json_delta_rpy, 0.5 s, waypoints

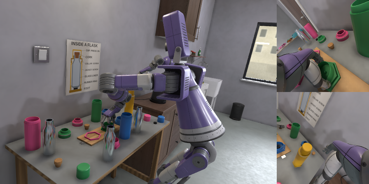R 447 -240 295, 0 0 -100, 96 29 0, 96, tips 15 -11 123, 24 105 124, 6 106 125, -10 40 66. L 436 182 43, -1 0 -100, -32 -95 0, 58, tips 15 -10 124, 24 -83 125, 6 -83 125, -10 -42 56. Base. Camera -246 1052 571, 47 -85 -24, -85 -51 13

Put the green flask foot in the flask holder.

{"right": {"position": {"x": -0.1, "y": 0.2, "z": -0.1}, "thumb": {"thumb_x": -0.1, "thumb_y": -0.7, "thumb_z": 0.1}, "index": {"index_x": -0.4, "index_y": 0.2, "index_z": -0.1}, "middle": {"middle_x": 0.0, "middle_y": -0.2, "middle_z": 0.0}, "ring": {"ring_x": 0.0, "ring_y": 0.0, "ring_z": -0.1}}, "left": {"position": {"x": 0.2, "y": -0.1, "z": 8.0}, "rotation": {"roll": 0.0, "pitch": 0.0, "yaw": -2.0}, "grip": 0.64, "thumb": {"thumb_x": 0.3, "thumb_y": 2.1, "thumb_z": 0.1}, "index": {"index_x": -0.2, "index_y": -2.8, "index_z": 0.2}, "middle": {"middle_x": 0.0, "middle_y": -2.6, "middle_z": 0.5}, "ring": {"ring_x": 0.0, "ring_y": 0.8, "ring_z": -0.1}}}
